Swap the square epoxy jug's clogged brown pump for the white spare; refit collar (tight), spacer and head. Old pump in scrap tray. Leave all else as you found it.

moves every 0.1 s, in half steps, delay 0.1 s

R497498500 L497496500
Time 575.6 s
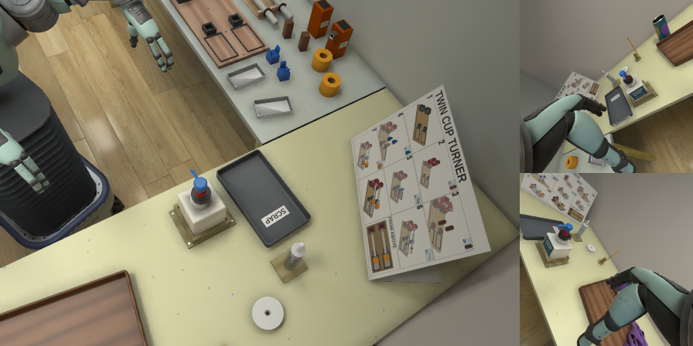C561 R411668338500600500578500437081t513490603i518589604m503590605e331632309 L457665411500600500422500563080t513510603i518411604m503410605e441655492

R496490502e499492504 L494490501e501492498
R493472502498500499500e491468511 L493472502498500499500e492472504
R492454504e485448518 L492454504e488452505
R492444504e486442520 L491444505e489446501
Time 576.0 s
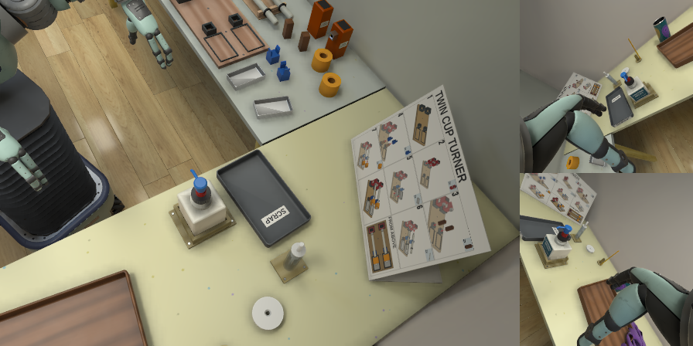C561 R410663338500600499578499437081t513490603i518589604m503590605e329625312 L457659411500600499422501563080t513510603i518411604m503410605e439649493

R494444501e489444519 L495444503e493448496
R498456499e493450515 L500456497e494454498
R500462497e494454513 L501460496e494454498
R501462496e494454513 L501462496e493454499
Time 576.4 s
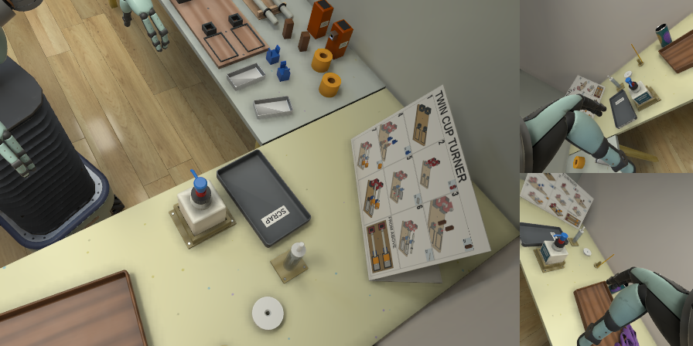C561 R410652338500600499578500437081t513490603i518589604m503590605e326613316 L456649411500600499422500563080t513510603i518411604m503410605e436638493

R501468496e495458512 L500468497e493456502
R500482497e498468509 L500480497500500500500e494466501
R498496499e502486504 L498494499
R498502499502500501500
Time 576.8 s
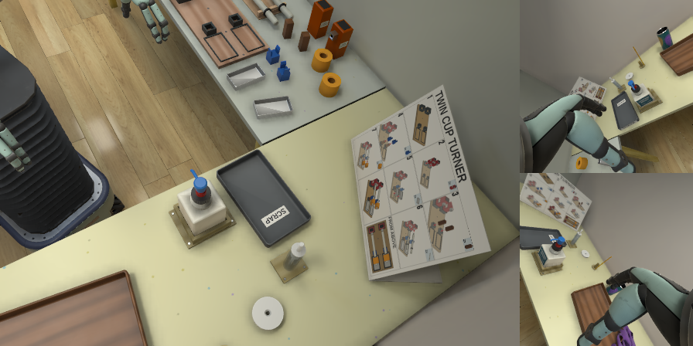C561 R410648338500600499578500437081t513490603i518589604m503590605e325606318 L457645411500600500422500563080t513510603i518411604m503410605e435630494

L500498497
hold
hold
B501502499
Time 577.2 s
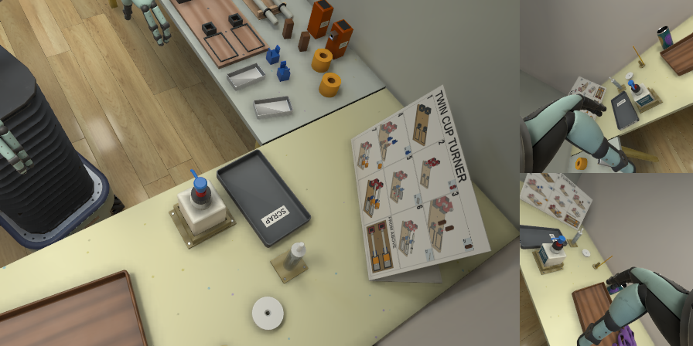C561 R411649337499600500578501437081t513490603i518589604m503590605e325606318 L457645410500600500422500563080t513510603i518411604m503410605e435630494

B506507496
B513515491
R507500501500500500500 B520524485
B527532480
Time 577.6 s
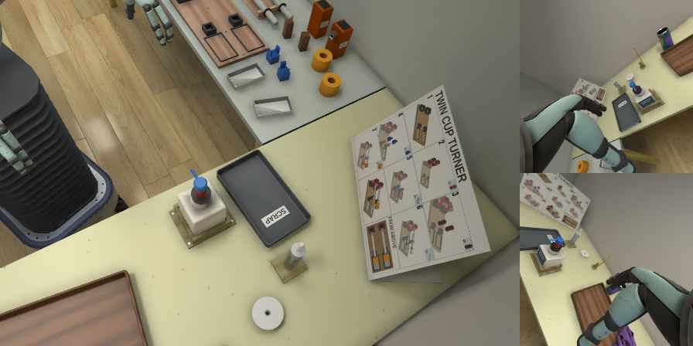C561 R415648336500600500576500435081t513490603i518589604m503590605e330606319 L463644408500600500424500565080t513510603i518411604m503410605e445631492

B533539477
B537544474
B540547471
B542549470
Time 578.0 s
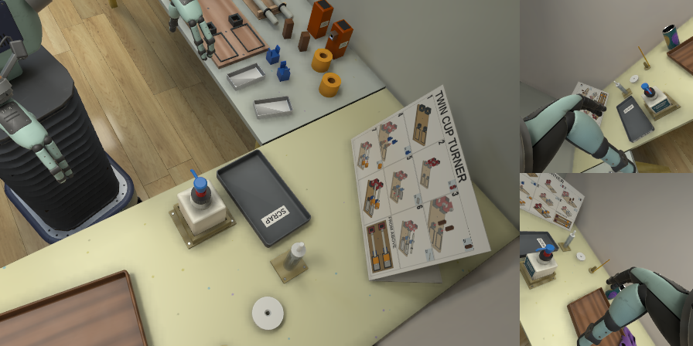C561 R433649334500600500571500430081t513490603i518589604m503590605e346606323 L487645401500600500429500570080t513510603i518411604m503410605e473631486

B543550469
B542549470
B540546472
B536542474
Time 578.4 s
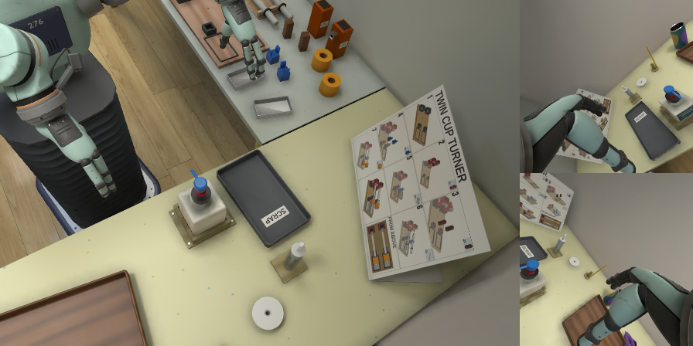C561 R452649328499600500564500423081t513490603i518589604m503590605e363606325 L512645391499600500436500577080t513510603i518411604m503410605e506630477

B531537477
L489492501501500498500 B526531481
B520524486
B512515491
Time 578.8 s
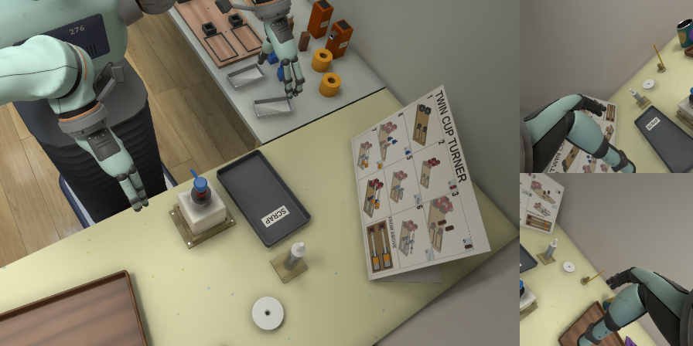C561 R464648324500600500560500420081t513490603i518589604m503590605e375606326 L527645382500600500441500580080t513510603i518411604m503410605e526630468

L493496502 B505506496
hold
hold
hold
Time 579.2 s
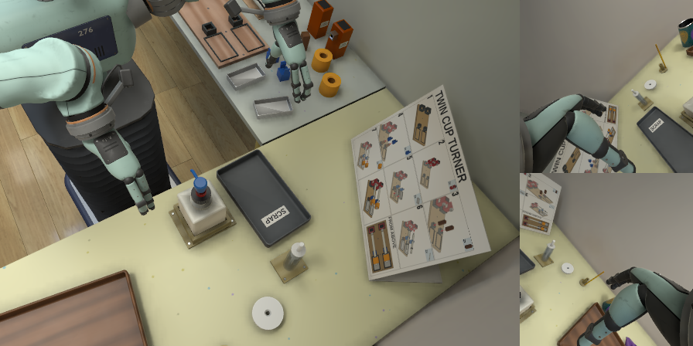C561 R463648323500600500559500419081t513490603i518589604m503590605e376606326 L527645382500600500441500581080t513510603i518411604m503410605e528630468

hold
hold
hold
hold
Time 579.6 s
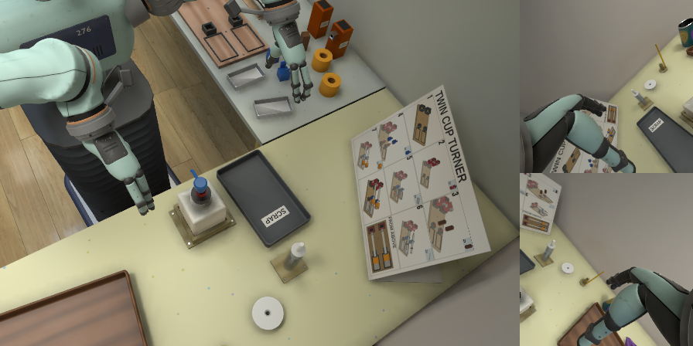C561 R465649323499600500559500419081t513490603i518589604m503590605e377606326 L528645381500600500441500581080t513510603i518411604m503410605e528630468

hold
R494496501
R497500500t500502501i500498501m500498500 L496498499t500498501i500502501m500502500
R503516505506498492500t500505501i500495501m500495500 L489508491500508500500t500493501i500507501m500508500
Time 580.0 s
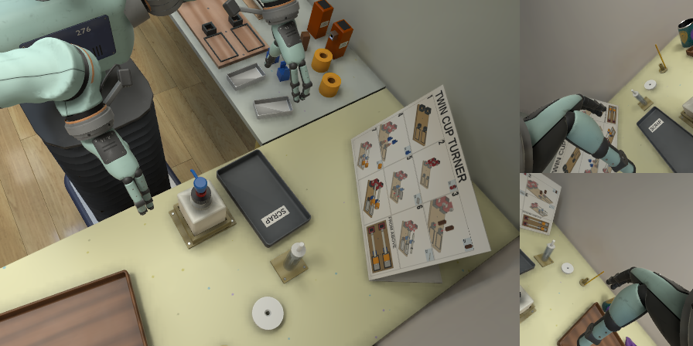C561 R464649323500600500559500419081t513490603i518589604m503589605e376606326 L528645382500600500441500581080t513510603i518411604m503411605e528630468

R508534509514498483500 L477518484500520500500t500489501i500511501m500512500
R510548513519496477500t500506500i500495500m500495500 L466526475500528500500t500488500i500512500m500512500
R511556515522494474500t500504500i500496500m500495500 L460532469500532500500t500495500i500504500m500505500
R511562517524494471500t500510501i500494501m500497500 L456536468500534500500t500496500i500504500m500504500
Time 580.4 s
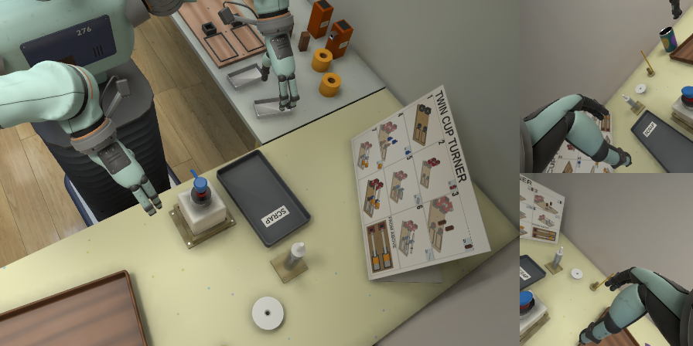C561 R468659326515598513562501421073t513497604i518582605m503583605e373616320 L522651376500600500458500591062t513498604i518424605m504423605e530634464

R513564519524496471500t500501500i500499500 L458536470500534500500t500492500i500505500m500503500
R514562517524496471500m500499500 L460534469500534500500t500498500i500501500m500502500
R514562517524494471500 L460534469499536502500t500495500i500502500m500502500
R514564517524494471500 L459536468499536502500t500502500i500499500m500501500
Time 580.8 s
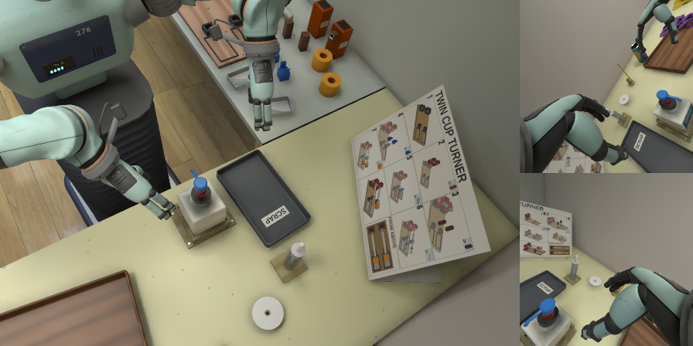C561 R472673331534588532565502424070t513499604i518581605m503581605e370631313 L513660369500600500483500599056t513494604i518426605m504425605e532640458

R516564518524496471500 L459536468500534500500m500501500
R515564520524496471500 L459536468500534500500m500499500
R513564519524496471500 L458536470500534500500m500499500
R515564520523494470500 L459534471500534500500
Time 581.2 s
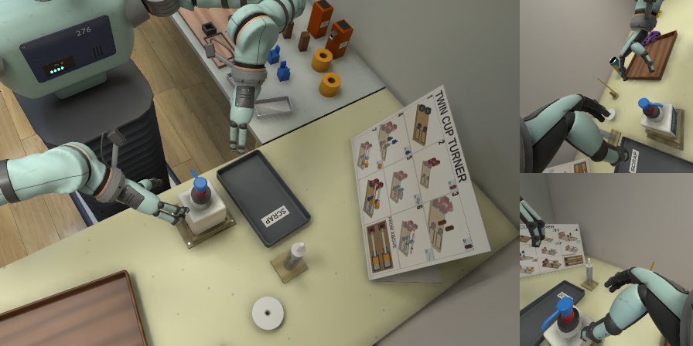C561 R476687335550572548568502427070t513498604i518581605m503581605e367651310 L505668362500600501509499600057t513495605i518426605m504425605e533647450

R516564518523494470500 L460536469499534502500
R514558517522496474500 L460536469497534500500
R511548515518498479500 L460536469498534499500
R506526508510500488500 L460534469500534500500
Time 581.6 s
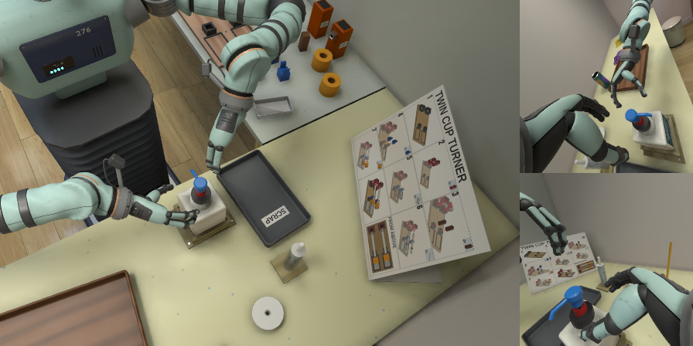C561 R480700339560552560571500429070t513498604i518581605m503581605e365673312 L497677354500600500535500594057t513495605i518426605m504425605e532655440

R500506503504500495500 L459534471500534500500
L464532475500530500500
R497498503 L470526480500524500500
L483512489500514500500
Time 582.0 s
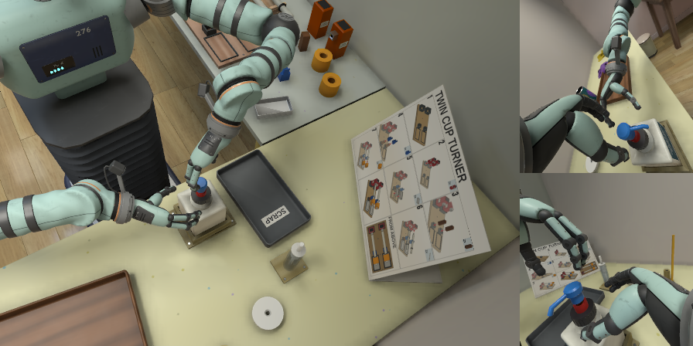C561 R480701339561550561571500429070t513498604i518581605m503581605e365675312 L489684348500600500555499583057t513495605i518426605m504425605e529662431

L494502498
hold
hold
L499496502
